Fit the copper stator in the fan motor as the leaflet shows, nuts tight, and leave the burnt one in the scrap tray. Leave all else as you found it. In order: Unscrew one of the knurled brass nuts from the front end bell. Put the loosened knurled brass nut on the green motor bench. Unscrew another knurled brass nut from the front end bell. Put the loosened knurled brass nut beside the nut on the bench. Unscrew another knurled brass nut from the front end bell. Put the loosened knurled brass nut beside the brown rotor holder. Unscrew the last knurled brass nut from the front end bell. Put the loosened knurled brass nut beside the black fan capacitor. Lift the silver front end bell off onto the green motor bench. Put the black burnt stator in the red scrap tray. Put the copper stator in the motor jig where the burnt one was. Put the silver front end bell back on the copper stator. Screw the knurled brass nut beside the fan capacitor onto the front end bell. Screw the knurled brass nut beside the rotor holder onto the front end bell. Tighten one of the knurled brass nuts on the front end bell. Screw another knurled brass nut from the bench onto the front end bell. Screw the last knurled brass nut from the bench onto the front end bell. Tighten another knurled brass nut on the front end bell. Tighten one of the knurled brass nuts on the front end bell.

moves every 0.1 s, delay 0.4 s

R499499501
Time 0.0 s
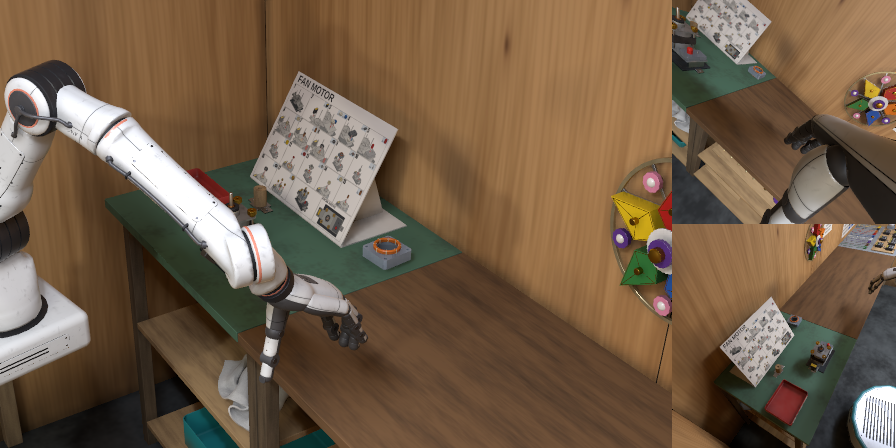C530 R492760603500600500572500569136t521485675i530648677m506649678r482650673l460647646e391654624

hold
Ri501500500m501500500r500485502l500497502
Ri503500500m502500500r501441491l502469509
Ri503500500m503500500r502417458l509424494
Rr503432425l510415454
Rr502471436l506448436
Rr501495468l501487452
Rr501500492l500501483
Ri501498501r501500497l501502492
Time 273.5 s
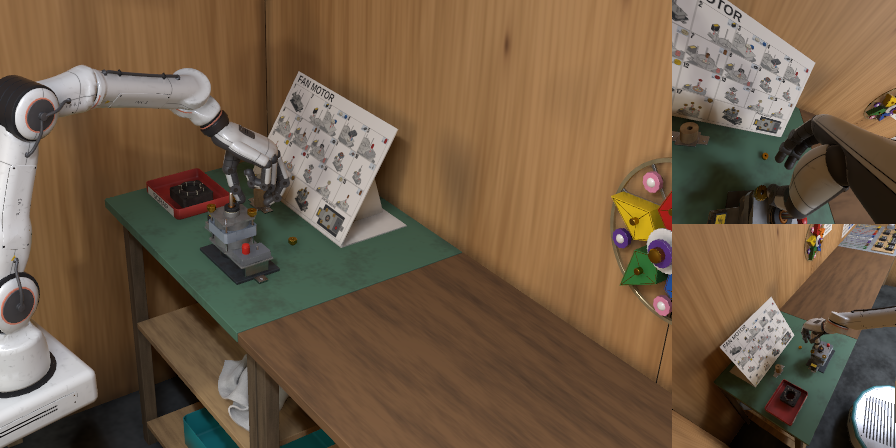C530 R461766755500600499600500508042t525532677i534595678m509595678r486557594l469555585e366678669

R483500503501484499500t486514498
R482500503502482498500t493507499
R483502502501483498500
R488510501501488500500
R494516501501494501500
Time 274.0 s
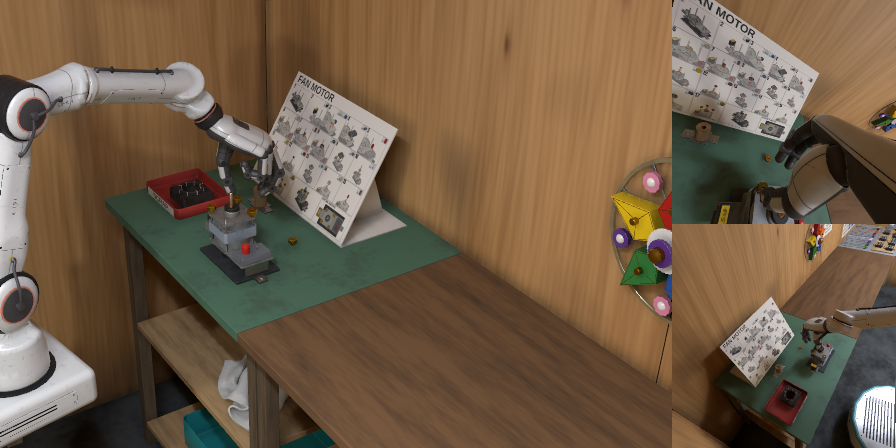C530 R457763757501600499598499519044t528530678i534595678m509595678r486557594l469555585e363677666

R498513500
hold
R500499498
hold
hold
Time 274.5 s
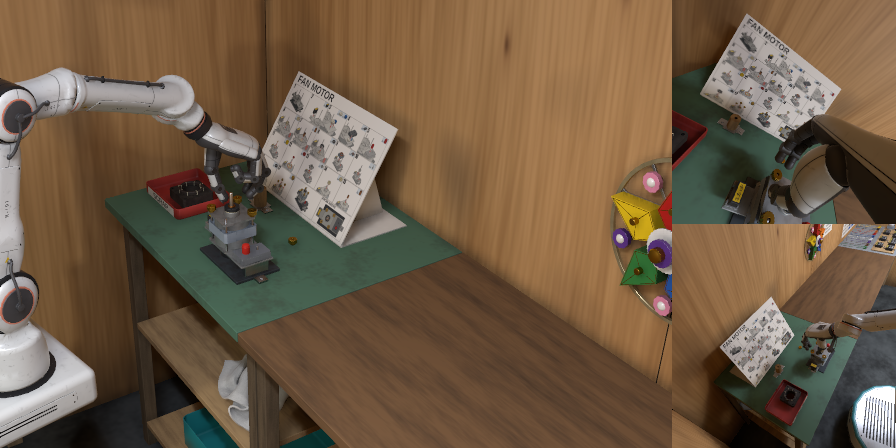C530 R450767759503600501590497543037t521537677i534595678m509595678r486557594l469555585e359676661

hold
Rt500505500i500496500m500495500
hold
Rt500505500i500496500m500495500
Rt500505500i500496500m500495500
Rt500504500i500496500m500495500
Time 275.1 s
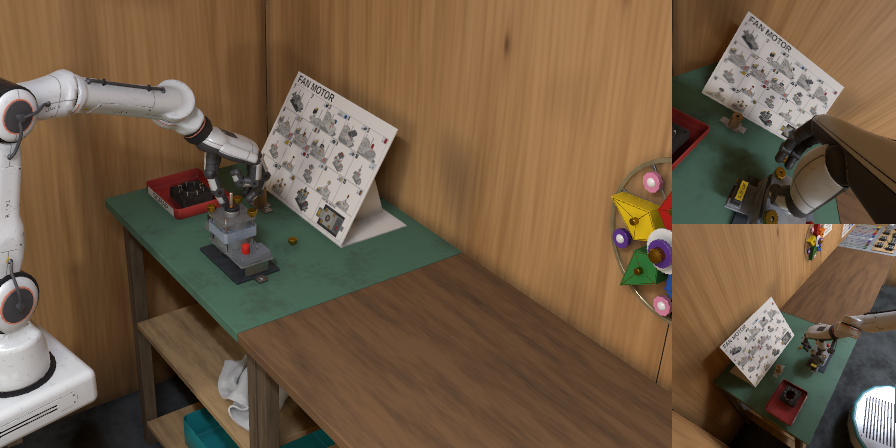C530 R450768759503600501590497543036t521538677i534595678m509595678r486557594l469555585e359676661

Rt500505500i500496500m500495500
Rt500505500i500496500m500495500
Rt500505500i500496500m500495500
Rt500505500i500495500m501500500
Rt500505500i500495500
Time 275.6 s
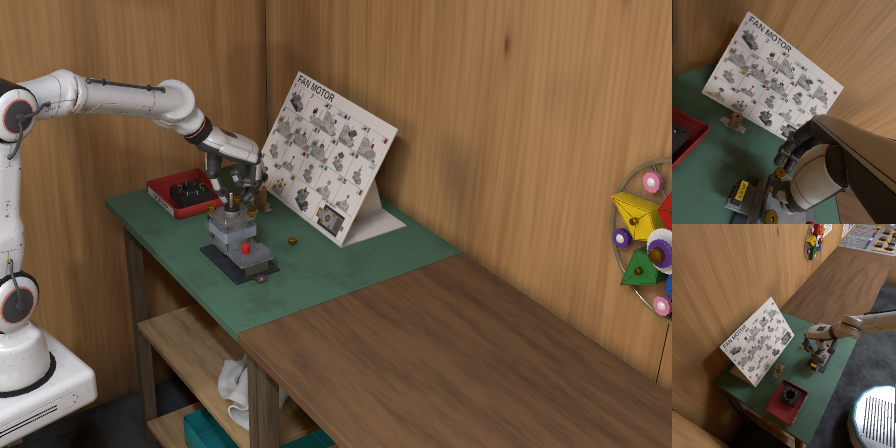C530 R450768759503600501590497543020t522546677i534588678m509586678r486557594l469555585e359676661

Rt500502499i499500500m500498499
Rt501513496i498495498m499491497r500501498l501501498
Rt502523491i497490495m499486494r500500496l501501496
Rt502524491i498488496r500500496
Rt502524491m499487494r500500496l501501496
